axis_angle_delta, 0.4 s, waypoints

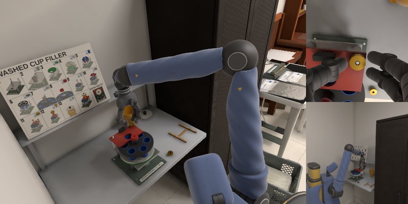R 657 -59 182, 0 -1 -100, 17 -99 1, 32, tips 0 -28 176, 15 27 178, -15 27 178. Base. Camera -143 290 838, 71 -45 -54, -58 -81 -10

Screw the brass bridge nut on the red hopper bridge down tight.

position: -0.2 0.1 -0.4; rotation: 0.00 0.01 1.00 44.7; gripper: 3.2; index: 0.0 0.0 0.0; middle: 0.0 -0.1 0.0
base: 0.0 0.0 0.0
